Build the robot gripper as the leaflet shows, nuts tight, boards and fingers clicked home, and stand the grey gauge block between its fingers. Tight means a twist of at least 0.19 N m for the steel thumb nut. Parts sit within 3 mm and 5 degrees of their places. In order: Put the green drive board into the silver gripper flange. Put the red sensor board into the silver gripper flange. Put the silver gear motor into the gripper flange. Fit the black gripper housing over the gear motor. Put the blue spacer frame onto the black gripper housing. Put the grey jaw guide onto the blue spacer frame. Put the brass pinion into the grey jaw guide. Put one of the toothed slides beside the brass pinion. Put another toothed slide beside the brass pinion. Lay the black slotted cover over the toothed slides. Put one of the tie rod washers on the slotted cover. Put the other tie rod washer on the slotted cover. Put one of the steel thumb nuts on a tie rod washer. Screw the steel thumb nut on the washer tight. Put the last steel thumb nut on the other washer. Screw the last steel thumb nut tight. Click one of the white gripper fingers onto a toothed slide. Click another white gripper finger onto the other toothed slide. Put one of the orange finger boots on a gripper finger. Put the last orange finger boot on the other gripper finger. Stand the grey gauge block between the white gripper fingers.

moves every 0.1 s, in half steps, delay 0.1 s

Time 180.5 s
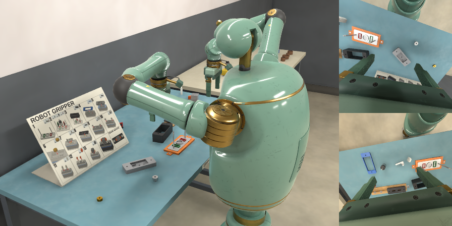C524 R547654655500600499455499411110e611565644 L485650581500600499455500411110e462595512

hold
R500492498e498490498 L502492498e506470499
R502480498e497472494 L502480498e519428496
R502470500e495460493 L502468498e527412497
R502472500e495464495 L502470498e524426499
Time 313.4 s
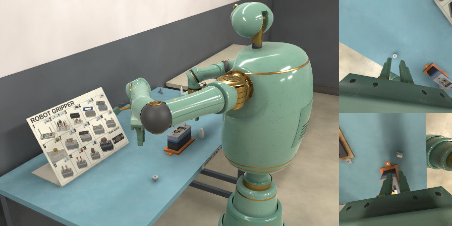C524 R525681637500600499586499449018e569635692 L467665549500600500513500599023e486604479

R518524516
R507516505
R502508502
hold
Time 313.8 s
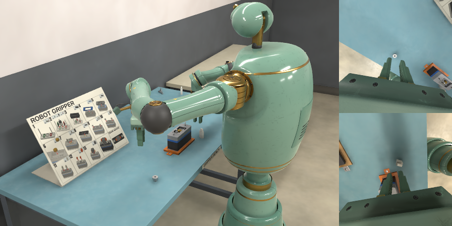C524 R528686640501600499586499449018e576638694 L467665549500600500513500599023e486604479

hold
hold
B500499502
B498495509
B496489518
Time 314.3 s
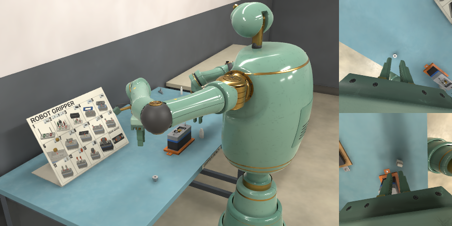C524 R528686640501600499586499449018e576638694 L467665549500600500512500599023e486604479

B494483528
B493477537
B492472545
B490467553
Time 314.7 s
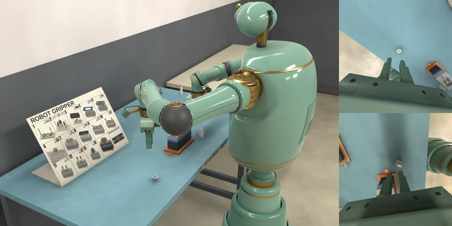C524 R529686639501600499590499457018e572638698 L477665543500600500503500600023e500604476

R502500500 B489462561
B488459567
B487456572
B487453576
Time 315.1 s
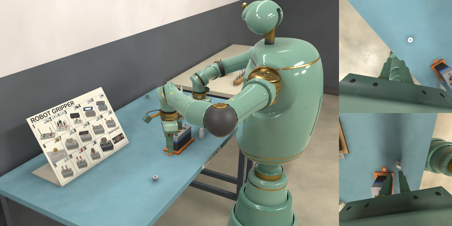C524 R530686639501600499597499475018e562638704 L497665535500600500484500599023e531604473

B487451579
B486451579
B486451579
B486450581
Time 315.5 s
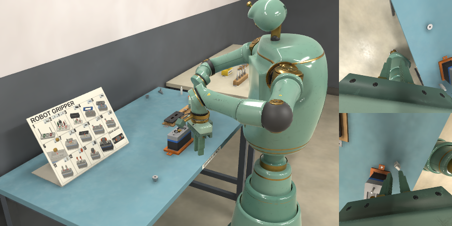C524 R532686639501600500600499499018e548638710 L525665530500600500461500592023e571604478

B487452577
B487454574
B488458569
B489461564
